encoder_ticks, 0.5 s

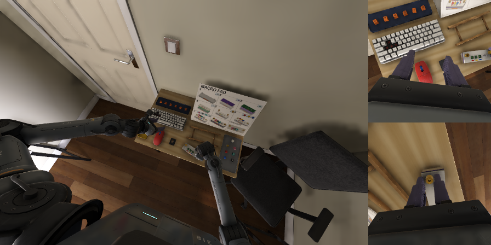R joints -4 2 -29 94 -15 -89 -33, 346 -50 53, 0 0 -100, -98 22 0, 22. L joints 31 74 -71 125 -21 -32 -104, 405 250 201, 51 -29 -81, -50 -87 0, 60. Torso joints 635. Base. Camera 213 19 902, 34 12 -93, 34 -94 0
2004,2074,1712,3114,1881,1034,1669,22,2403,2894,1235,3469,1813,1686,870,60,635,0,0,2048

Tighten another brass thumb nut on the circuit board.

2040,2063,1768,3077,1519,1039,1232,22,2403,2894,1235,3470,1812,1686,870,60,635,0,0,2048
